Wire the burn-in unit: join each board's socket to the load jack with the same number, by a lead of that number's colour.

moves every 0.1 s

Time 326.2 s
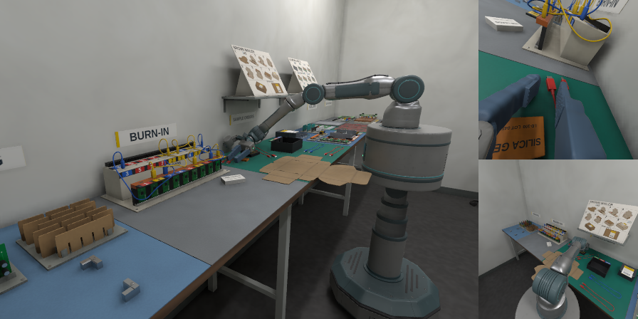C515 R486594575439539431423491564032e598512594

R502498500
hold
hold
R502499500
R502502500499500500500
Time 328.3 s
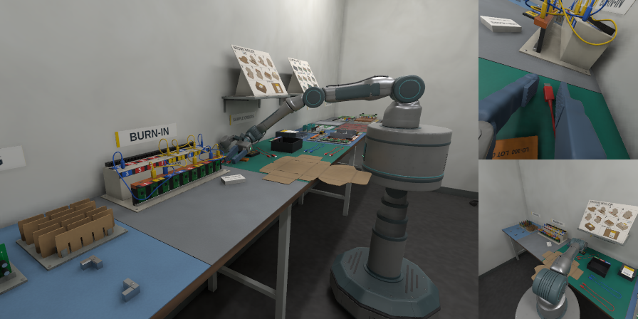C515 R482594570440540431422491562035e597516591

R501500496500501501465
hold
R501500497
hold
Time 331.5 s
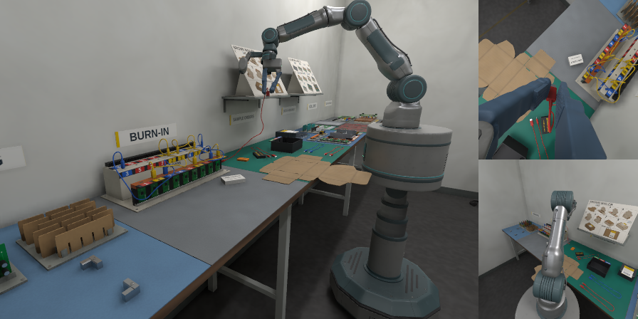C515 R530507547490594466401495514015e630427564

R506429504531499507500
R510431501530501508500
R516434495529501509500
R522439490527501509500
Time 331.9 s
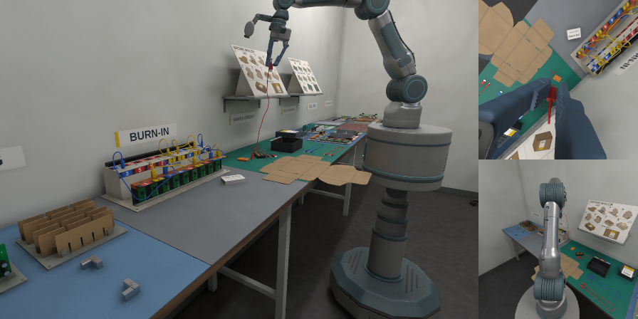C515 R534480547480598507403479508015e642419554

R525449488523501508500
R523459488518501507500
R517472491512501505500
R511483495507501503500
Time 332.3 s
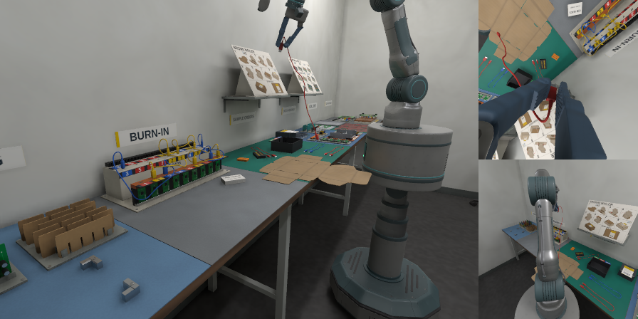C515 R543462542470590533406467502015e653414548

R506492498503500501500
hold
hold
hold
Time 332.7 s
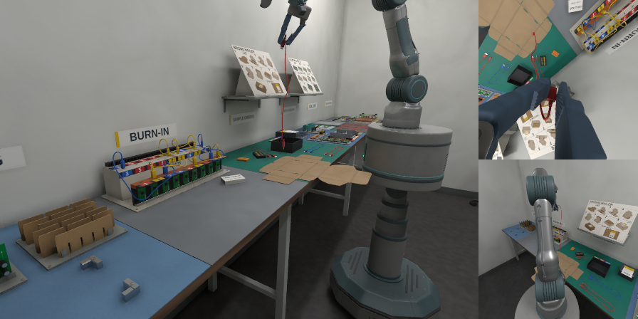C515 R544461541469588535406466501015e654413547

hold
hold
R502499500
hold
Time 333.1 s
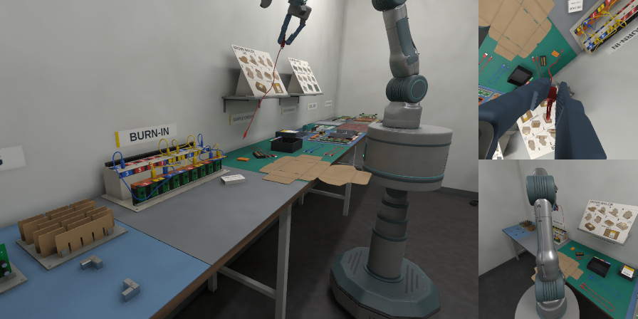C515 R544461541469588535406466501015e654413547

hold
R502499501
hold
hold
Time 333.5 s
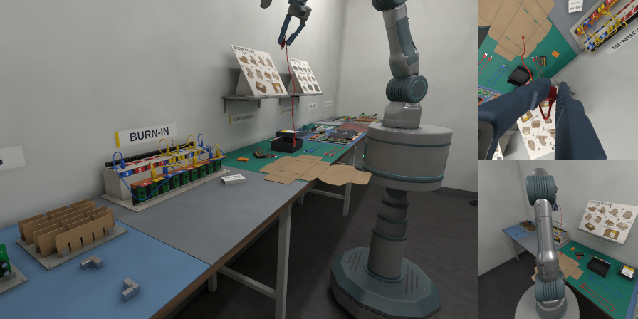C515 R544461541469588535406466501015e654413547

hold
hold
hold
hold
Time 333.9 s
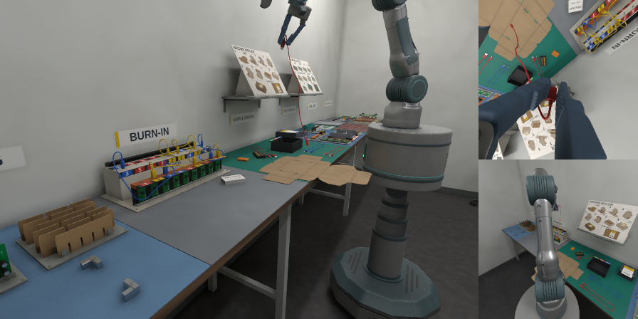C515 R544461541469588535406466501015e654413547

hold
hold
hold
hold
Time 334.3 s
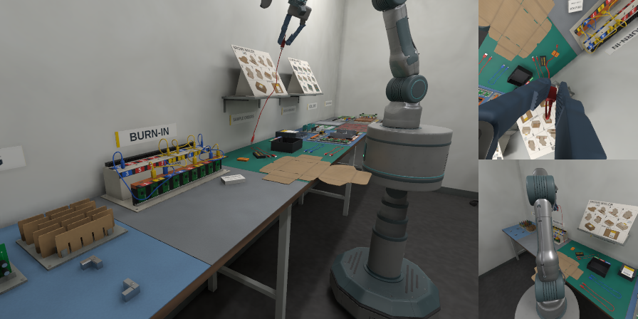C515 R544461541469588535406466501015e654413547

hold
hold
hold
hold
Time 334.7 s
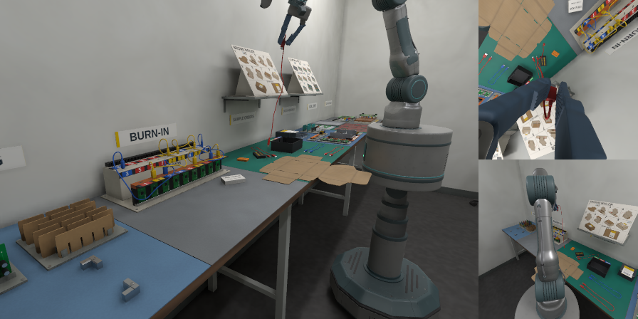C515 R544461541469588535406466501015e654413547

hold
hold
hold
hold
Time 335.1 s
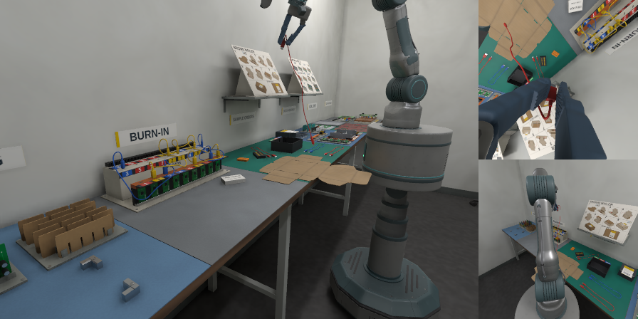C515 R544461541469588535406466501015e654413547

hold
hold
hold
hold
